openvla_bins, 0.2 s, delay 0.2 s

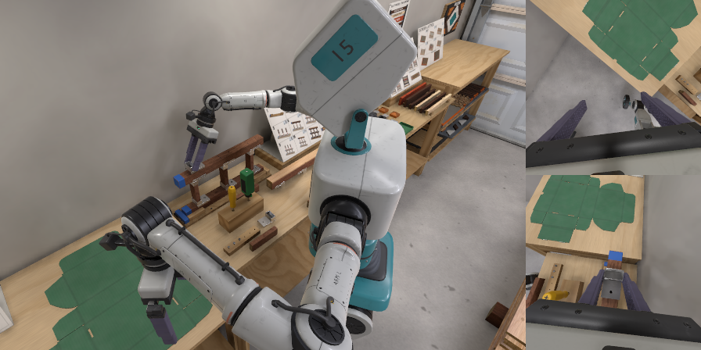R -276 -40 1246, -36 89 30, -68 -46 56, 43. L -180 270 671, 0 77 64, -2 -64 77, 128. Base. Camera 1020, -1 -77 -64

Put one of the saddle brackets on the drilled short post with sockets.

128 131 131 128 128 128 65 128 128 128 128 128 128 255 128 128 128
